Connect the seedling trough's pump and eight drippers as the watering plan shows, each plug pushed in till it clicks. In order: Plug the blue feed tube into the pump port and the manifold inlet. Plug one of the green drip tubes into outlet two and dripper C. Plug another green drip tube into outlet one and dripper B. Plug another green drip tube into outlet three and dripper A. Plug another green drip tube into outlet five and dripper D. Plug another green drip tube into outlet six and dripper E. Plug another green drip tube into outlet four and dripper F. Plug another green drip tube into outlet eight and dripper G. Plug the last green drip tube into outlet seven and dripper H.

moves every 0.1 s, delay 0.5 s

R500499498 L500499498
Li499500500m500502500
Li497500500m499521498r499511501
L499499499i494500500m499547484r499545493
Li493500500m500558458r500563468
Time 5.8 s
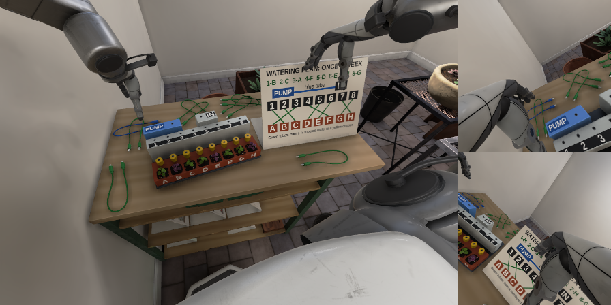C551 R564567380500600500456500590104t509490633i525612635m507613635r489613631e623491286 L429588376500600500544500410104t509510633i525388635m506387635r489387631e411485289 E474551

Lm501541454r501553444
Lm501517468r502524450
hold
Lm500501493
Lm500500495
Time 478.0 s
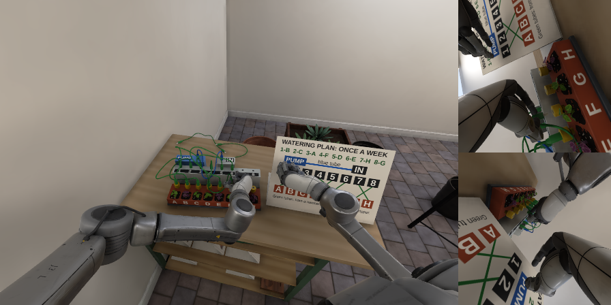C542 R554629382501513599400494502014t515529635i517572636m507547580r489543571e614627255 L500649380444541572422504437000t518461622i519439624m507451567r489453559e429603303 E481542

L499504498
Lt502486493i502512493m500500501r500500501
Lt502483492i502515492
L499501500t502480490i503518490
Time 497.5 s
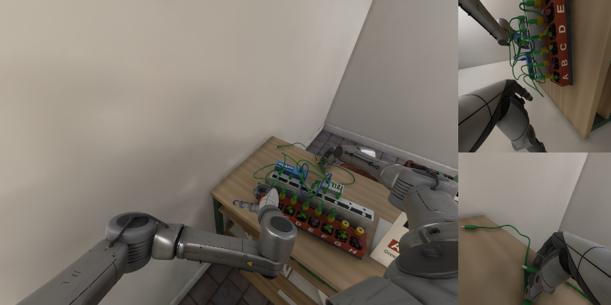C542 R621676432462591515533499594012t516531622i518571624m507547580r489543571e613591323 L516636353439548563426495433073t509510633i516388634m507453580r489457571e442607301 E481542

Ri501495500
Rt501504500i501495500
R498499498t501504500i500495500
hold
Rt501504501i500496501
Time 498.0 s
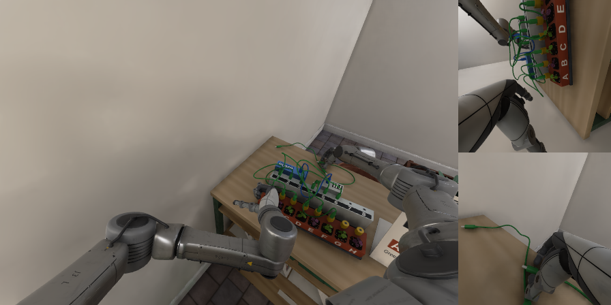C542 R621676432462591514533499594011t517531622i518570624m507547580r489543571e613592323 L516636353439548563426495433073t509510633i516388634m507453580r489457571e442607301 E481542

Rt500501500i500498500
Rt501512495i502487493m500500498r500500498
Rt503523489i505478485m500500496r500500497
Rt503527487i506475483r500500497
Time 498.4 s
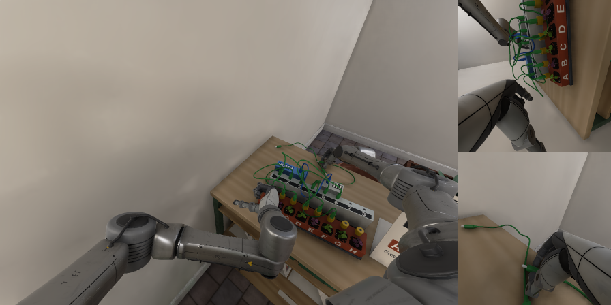C542 R621676432462591515533499594003t517536622i519564623m507547580r489543571e613592323 L516636353439548563426495433073t509510633i516388634m507453580r489457571e442607301 E481542

Rt502521492i504481489m500500497r500500497
Rt501515495i503486493m500500497r500500497
Rt500510497i502490496m500500497r500500497
Rt500510496m500500497r500501497
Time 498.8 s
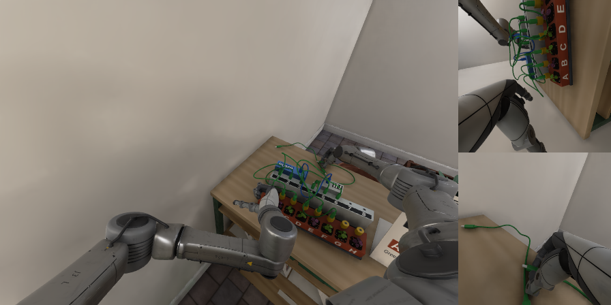C542 R620676432462591514533499594000t518538621i519561623m507546578r489543570e613592323 L516636353439548563426495433073t509510633i516388634m507453580r489457571e442607301 E481542

Rt501510496i500489494m500500497r500501497
Rt501511496m500500497r500501497
Rt501511496i501489494m500500497r500501497
Rt501511496m500501498
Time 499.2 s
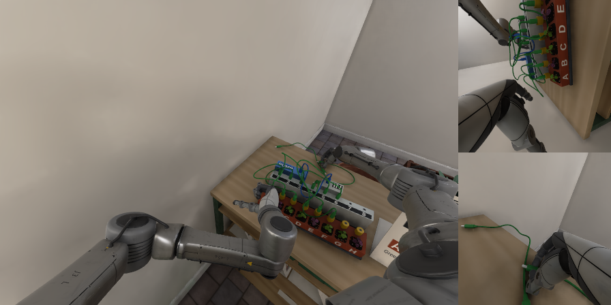C542 R620676432462591514533499594000t518539621i521561623m507547574r489543566e613592323 L516636353439548563426495433073t509510633i516388634m507453580r489457571e442607300 E481542

Rt501511496r500501499
hold
Rt501511496m500501499r500501499
hold
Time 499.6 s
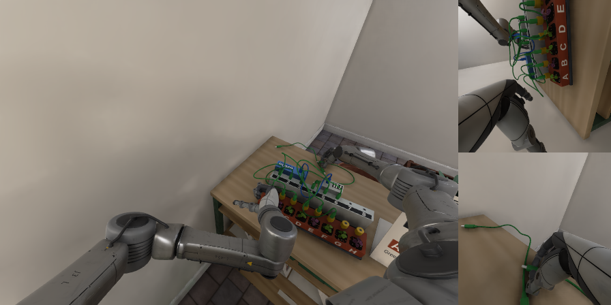C542 R620676432462591514533499594000t518539621i520561623m507547570r489545562e613592323 L516636353439548563426495433073t509510633i516388634m507453580r489457571e442607300 E481542

Rt501511496
Rt501511496
Rt501511496
Rt501511496
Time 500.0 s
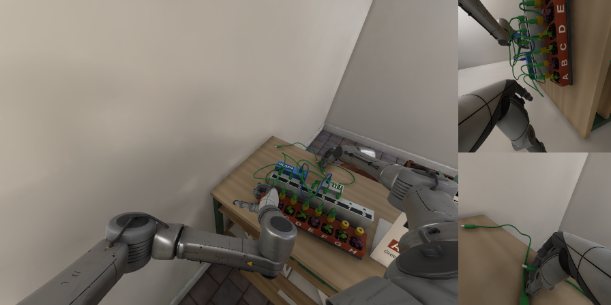C542 R620676432462591514533499594000t518539621i519561623m507548568r489546561e613592323 L516636353439548563426495433073t509510633i516388634m507453580r489457571e442607300 E481542

Rt501511496
Rt501511496
Rt501511496
Rt501511496
Rt501511496
Rt501511496
Rt501511496
Rt501511496
Rt501511496
Rt501511496
Rt501511496
Rt501511496
Rt501511496
Rt501511496
Rt501511496
Rt501511496
Rt501511496
Rt501511496
Rt501511496
Rt501511496i502490495
Rt501511496
Rt501511496
Rt501511496
Rt501511496
Rt501511496
Rt501511496
Rt501511496
Rt501511496
Rt501511496
Rt501511496
Rt501511496
Rt501511496
Rt501511496
Rt501511496
Rt501511496
Rt501511496
Rt501511496
Rt501511496
Rt501511496
Rt501511496
Rt501511496
Rt501511496
Rt501511496
Rt501511496
Rt501511496
Rt501511496
Rt501511496
R498497497t501511496
R499492498501500499500t501511496e502495502
R500486499501499498500t501511496e505490502
R501478500500498496500t501511496
R500474499499497495500t501511496
R500468498499496494500t501513495i502488494
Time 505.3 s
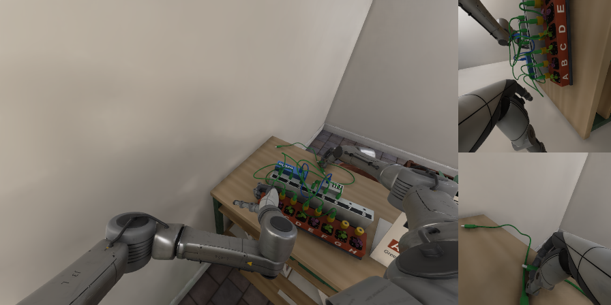C542 R620676432462591514533499594000t518539621i519562623m507548568r489546560e613592323 L516636353439548563426495433073t509510633i516388634m507453580r489457571e442607300 E481542

R499464497499496492500t501516493i503485492
R499458496499495490500t501519492i503483490
R498453496499494489500t502521490i503480488
R497447495500493488500t502523489i501478486
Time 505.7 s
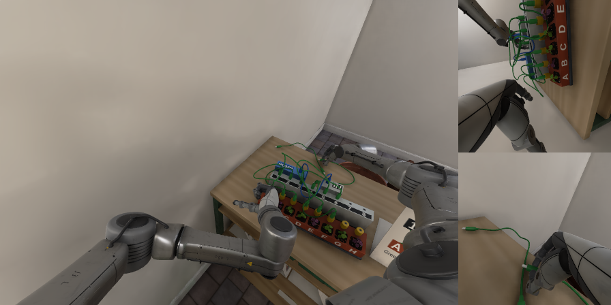C542 R621671432465593514531497595000t518539621i519562623m507548568r489546560e616587322 L516636353439548563426495433073t509510633i516388634m507453580r489457571e442607300 E481542

R495444494500492487500t503526487i502476484
R494443493501491486500t503526487
R492442492503491486500t503527487i505475484
R491443491505491487500t503527487
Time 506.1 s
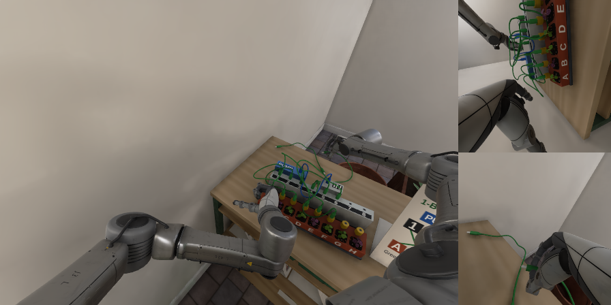C542 R622656432477597510525495597000t518539621i523561623m507548568r489546560e623577319 L516636353439548563426495433073t509510633i516388634m507453580r489457571e441607300 E481542

R489444491506491488500t503527487
R487445492507491488500t503527486
R485446492509490488500t503527486
R483447492510489489500t503527486e505472488
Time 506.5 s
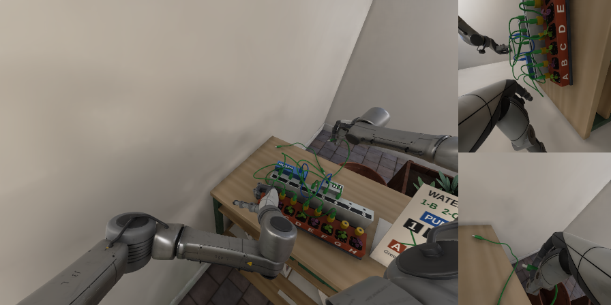C542 R621634430495599510512490599000t518540621i519561622m507548568r489546560e630563315 L516636353439548563426495433073t509510633i516388634m507453580r489457571e441607300 E481542

R481448492511489490500t503527487e504471487
R479449492512489491500t503527487e503476488
R477451492512489491500t503527486
R475452492513489492500t503527486
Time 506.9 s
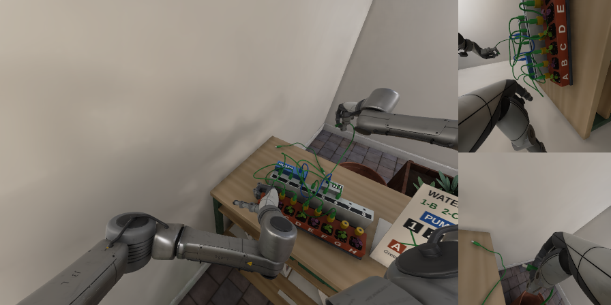C542 R617611428512597520497480598000t518540621i519561622m507548568r489546560e635550309 L516636353439548563426495433073t509510633i516388634m507453580r489457571e441607300 E481542

R473453493513488492500t503527486
R472456492513488492500t503527487
R470457491513487492500t503527487
R468460490513487493500t503527487
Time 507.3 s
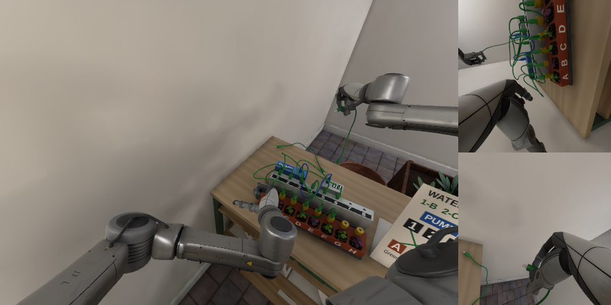C542 R610590426521590538479466592000t518540621i519561623m507548568r489546560e637537303 L516636353439548563426495433073t509510633i516388634m507453580r489457571e442607301 E481542

R467462490513487493500t503527486
R465464489513487492500t503527486
R464466487512486492500t503527486
R463468486511486492500t503527486
